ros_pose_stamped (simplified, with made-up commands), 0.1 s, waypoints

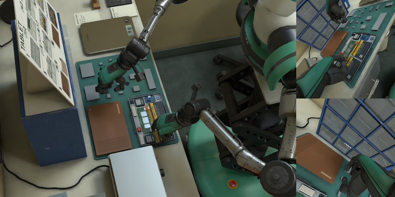R 573 -44 61, 0 0 -100, 100 9 0, 9, tips 17 29 106, 18 64 108, 6 43 74, -10 41 66, -22 40 59. L 389 139 29, -13 5 -99, -93 35 14, 0, tips 32 -78 94, 29 -110 121, 5 -41 64, -10 -38 59, -22 -37 55. Base. Camera 604 914 1370, -10 -57 -82, -99 15 1
right_pose: {position: {x: 0.5730, y: -0.0441, z: 0.0612}, orientation: {x: -0.674, y: -0.738, z: -0.001, w: 0.001}}
right_gripper: {position: 0.0092}
right_thumb: {thumb_x: 0.0171, thumb_y: 0.0294, thumb_z: 0.1065}
right_index: {index_x: 0.0175, index_y: 0.0640, index_z: 0.1080}
right_middle: {middle_x: 0.0061, middle_y: 0.0434, middle_z: 0.0743}
right_ring: {ring_x: -0.0100, ring_y: 0.0406, ring_z: 0.0658}
right_little: {little_x: -0.0215, little_y: 0.0396, little_z: 0.0591}
left_pose: {position: {x: 0.3890, y: 0.1389, z: 0.0287}, orientation: {x: 0.566, y: -0.821, z: -0.058, w: 0.041}}
left_gripper: {position: 0.0000}
left_thumb: {thumb_x: 0.0324, thumb_y: -0.0784, thumb_z: 0.0944}
left_index: {index_x: 0.0287, index_y: -0.1097, index_z: 0.1213}
left_middle: {middle_x: 0.0054, middle_y: -0.0405, middle_z: 0.0641}
left_ring: {ring_x: -0.0097, ring_y: -0.0377, ring_z: 0.0589}
left_little: {little_x: -0.0220, little_y: -0.0375, little_z: 0.0547}
base: {forward: 0.0000, left: 0.0000, turn_left: 0.000}

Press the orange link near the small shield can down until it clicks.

right_pose: {position: {x: 0.5732, y: -0.0442, z: 0.0612}, orientation: {x: -0.670, y: -0.742, z: 0.001, w: -0.002}}
right_gripper: {position: 0.0090}
right_thumb: {thumb_x: 0.0172, thumb_y: 0.0296, thumb_z: 0.1065}
right_index: {index_x: 0.0181, index_y: 0.0641, index_z: 0.1081}
right_middle: {middle_x: 0.0058, middle_y: 0.0438, middle_z: 0.0740}
right_ring: {ring_x: -0.0100, ring_y: 0.0406, ring_z: 0.0659}
right_little: {little_x: -0.0213, little_y: 0.0396, little_z: 0.0591}
left_pose: {position: {x: 0.3908, y: 0.1423, z: 0.0277}, orientation: {x: 0.534, y: -0.843, z: -0.059, w: 0.039}}
left_thumb: {thumb_x: 0.0330, thumb_y: -0.0775, thumb_z: 0.0941}
left_index: {index_x: 0.0286, index_y: -0.1105, index_z: 0.1213}
left_middle: {middle_x: 0.0054, middle_y: -0.0407, middle_z: 0.0638}
left_ring: {ring_x: -0.0102, ring_y: -0.0371, ring_z: 0.0590}
left_little: {little_x: -0.0212, little_y: -0.0371, little_z: 0.0548}
base: {forward: -0.0002, left: -0.0001, turn_left: 0.000}
